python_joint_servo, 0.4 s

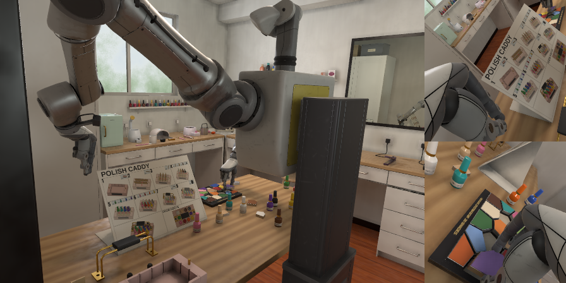R joints 56 62 -104 64 -20 50 58, 574 -369 47, 0 3 -100, -1 100 3, 23, tips 14 23 134, 16 75 136, 7 49 68, -11 46 60. L joints 32 125 -53 134 133 -22 -40, 406 452 330, 2 -2 -100, -75 66 -3, 0, tips 17 -41 133, 20 -54 135, 7 -47 74, -11 -44 65. Torso joints 847. Base. Camera -406 760 579, 69 -70 -19, -71 -71 3
right.servo_j([0.980, 1.088, -1.811, 1.113, -0.344, 0.879, 1.005])
right.gripper.move(0.023)
right.move_thumb(0.014, 0.023, 0.134)
right.move_index(0.016, 0.075, 0.136)
right.move_middle(0.007, 0.049, 0.068)
right.move_ring(-0.011, 0.046, 0.060)
left.servo_j([0.554, 2.177, -0.928, 2.345, 2.313, -0.381, -0.701])
left.gripper.move(0.000)
left.move_thumb(0.017, -0.041, 0.133)
left.move_index(0.020, -0.054, 0.135)
left.move_middle(0.007, -0.047, 0.074)
left.move_ring(-0.011, -0.044, 0.065)
torso.move(0.847)
base.move(0.000, 0.000, 0.000)

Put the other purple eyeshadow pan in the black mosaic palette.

right.servo_j([0.978, 1.085, -1.809, 1.114, -0.346, 0.871, 1.005])
right.gripper.move(0.008)
right.move_thumb(0.015, 0.038, 0.131)
right.move_index(0.019, 0.060, 0.132)
right.move_ring(-0.011, 0.045, 0.061)
left.servo_j([0.554, 2.176, -0.928, 2.344, 2.312, -0.382, -0.700])
left.move_thumb(0.018, -0.045, 0.133)
left.move_index(0.019, -0.056, 0.135)
